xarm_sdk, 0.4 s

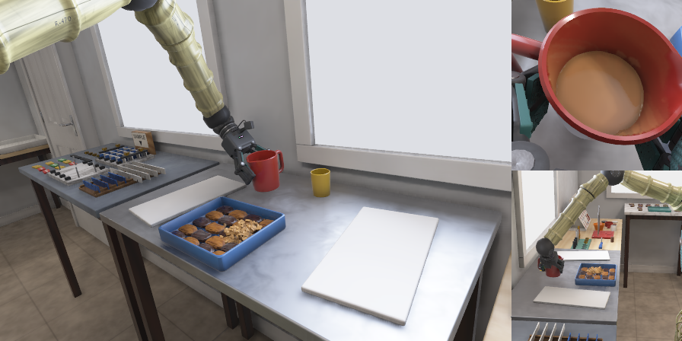R 847 -68 77, 2 -70 -72, -100 4 -7, 87. Base. Camera 193 -710 391, 67 68 -32, 68 -73 -12
arm.set_servo_cartesian([847.1, -68.3, 77.3, -174.7, -44.1, -96.3])
arm.set_gripper_position(659)
base.move(0.0, 0.0, 0.0)

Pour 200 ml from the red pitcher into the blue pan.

arm.set_servo_cartesian([778.0, -67.5, 108.4, -158.4, -42.5, -107.2])
arm.set_gripper_position(584)
base.move(0.1, 0.0, 0.0)
